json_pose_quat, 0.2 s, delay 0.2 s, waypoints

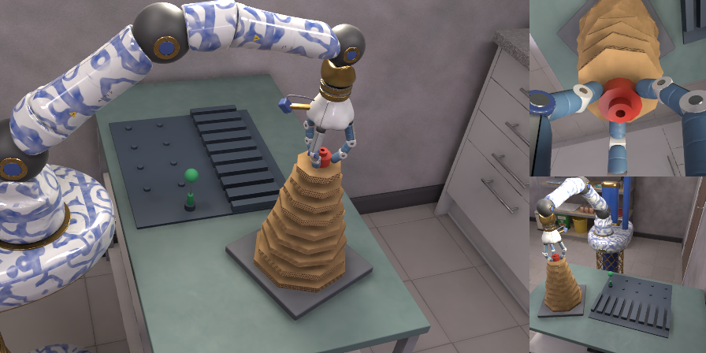R 632 -92 323, 1 0 -100, 78 62 1, 37, tips 0 -25 146, 25 14 147, -22 13 146. Base. Camera 43 -947 1091, 37 68 -63, 91 -39 11
{"arm": {"position": [0.632, -0.092, 0.323], "rotation": [0.004, 0.435, 0.901, 0.004], "gripper": 0.037, "thumb": [0.000, -0.025, 0.146], "index": [0.025, 0.014, 0.147], "middle": [-0.022, 0.013, 0.146]}, "base": [0.000, 0.000, 0.000]}

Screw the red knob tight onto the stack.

{"arm": {"position": [0.631, -0.090, 0.324], "rotation": [0.002, 0.776, 0.630, 0.006], "gripper": 0.022, "thumb": [0.000, -0.018, 0.143], "index": [0.012, 0.009, 0.142], "middle": [-0.011, 0.006, 0.141]}, "base": [0.000, -0.001, 0.000]}
